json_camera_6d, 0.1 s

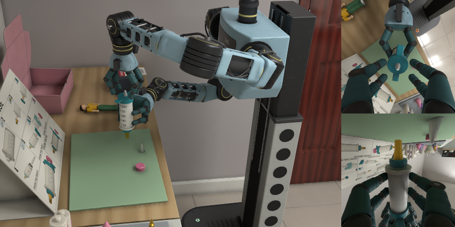R -143 7 1452, -42 44 -79, 91 23 -36, 36, tips 19 -25 130, 19 27 131, -19 26 131, -19 -25 131. L -145 -73 1392, -1 86 52, 91 22 -34, 46, tips 19 31 131, 19 -31 131, -19 -31 130, -19 31 131. Base. Camera 851, 2 -87 -50
{"right": {"position": [-0.143, 0.007, 1.452], "rotation": [-0.024, 0.868, 0.496, 0.906, 0.229, -0.356], "gripper": 0.036, "thumb": [0.019, -0.025, 0.130], "index": [0.019, 0.027, 0.131], "middle": [-0.019, 0.026, 0.131], "ring": [-0.019, -0.025, 0.131]}, "left": {"position": [-0.145, -0.073, 1.392], "rotation": [0.404, -0.471, 0.784, 0.915, 0.216, -0.341], "gripper": 0.046, "thumb": [0.019, 0.031, 0.131], "index": [0.019, -0.031, 0.131], "middle": [-0.019, -0.031, 0.130], "ring": [-0.019, 0.031, 0.131]}, "base": [0.000, 0.000, 0.000]}

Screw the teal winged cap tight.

{"right": {"position": [-0.144, 0.007, 1.452], "rotation": [-0.024, 0.868, 0.496, 0.906, 0.229, -0.356], "gripper": 0.021, "thumb": [0.019, 0.002, 0.120], "index": [0.017, -0.018, 0.105], "middle": [-0.021, -0.018, 0.103], "ring": [-0.021, 0.018, 0.106]}, "left": {"position": [-0.145, -0.070, 1.394], "rotation": [0.327, -0.489, 0.809, 0.945, 0.181, -0.273], "gripper": 0.046, "thumb": [0.019, 0.032, 0.131], "index": [0.019, -0.032, 0.131], "middle": [-0.019, -0.032, 0.130], "ring": [-0.019, 0.031, 0.131]}, "base": [0.000, 0.000, 0.000]}
